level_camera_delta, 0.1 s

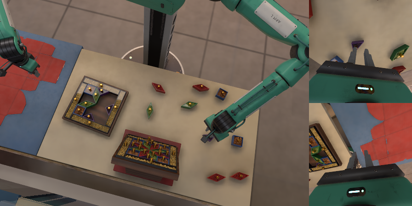R -513 987 487, 0 100 0, -91 0 42, 24. L 322 1058 229, 0 100 0, -51 0 86, 24. Base. Camera 1139, 5 94 33, 100 -5 0

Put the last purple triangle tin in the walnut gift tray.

R500500500 L517512493500501500500 B500500500
